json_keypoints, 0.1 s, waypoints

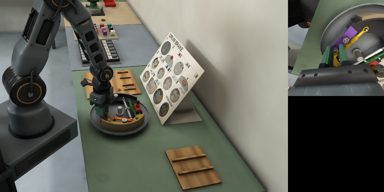R 324 -98 73, 0 0 -100, 99 14 0, 20. Base. Camera -394 -749 807, 70 44 -56, 57 -82 7
{"arm": {"points": [323.6, -98.2, 192.7, 303.8, -101.1, 72.7, 343.4, -95.3, 72.7]}, "base": [0.0, 0.0, 0.000]}

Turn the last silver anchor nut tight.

{"arm": {"points": [323.6, -98.3, 192.0, 314.2, -102.2, 72.0, 332.8, -94.6, 72.0]}}
